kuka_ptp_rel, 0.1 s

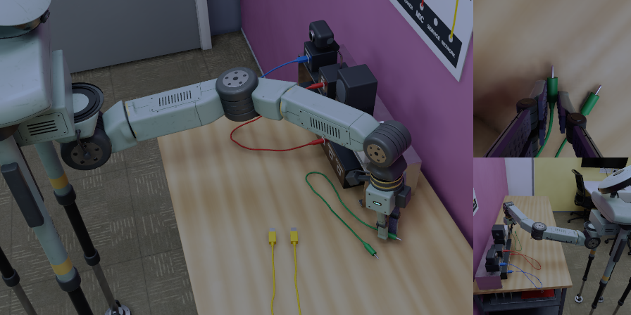R joints -2 98 87 59 86 91 170, 822 -323 33, 7 -8 -99, -73 -68 0, 11. Torso joints 579. Base. Camera 388 -1043 1081, 12 69 -71, 97 -23 -6

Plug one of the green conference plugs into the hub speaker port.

PTP_REL {A1 -2.38, A2 1.42, A3 -0.54, A4 4.87, A5 -0.49, A6 0.93, A7 -4.77}
GRIP(0.3)
